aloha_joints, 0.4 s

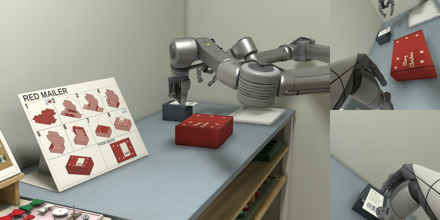R joints 62 77 -62 122 32 -64 78, 698 -307 947, 35 -2 -94, 93 -5 35, 28, tips 15 29 134, 25 74 135, 7 73 135, -11 43 71. L joints 70 63 -51 104 98 -65 -9, 666 185 932, 0 -1 -100, -44 90 -1, 6, tips 17 -35 122, 19 -67 124, 7 -47 81, -11 -44 71. Torso joints 569. Camera 222 1728 1259, 30 -93 -21, -95 -31 0
[1.215, 1.096, -0.886, 1.821, 1.703, -1.140, -0.156, 0.06, 0.017, -0.035, 0.122, 0.019, -0.067, 0.124, 0.007, -0.047, 0.081, -0.011, -0.044, 0.071, 1.083, 1.339, -1.086, 2.135, 0.566, -1.114, 1.369, 0.27, 0.015, 0.029, 0.134, 0.025, 0.074, 0.135, 0.007, 0.073, 0.135, -0.011, 0.043, 0.071, 0.569]

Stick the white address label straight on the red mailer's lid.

[1.214, 1.095, -0.887, 1.821, 1.702, -1.139, -0.156, 0.06, 0.017, -0.035, 0.122, 0.019, -0.067, 0.124, 0.007, -0.047, 0.081, -0.011, -0.044, 0.071, 1.039, 1.360, -1.099, 2.128, 0.477, -1.054, 1.408, 0.28, 0.015, 0.028, 0.135, 0.026, 0.074, 0.135, 0.007, 0.074, 0.136, -0.011, 0.043, 0.072, 0.570]
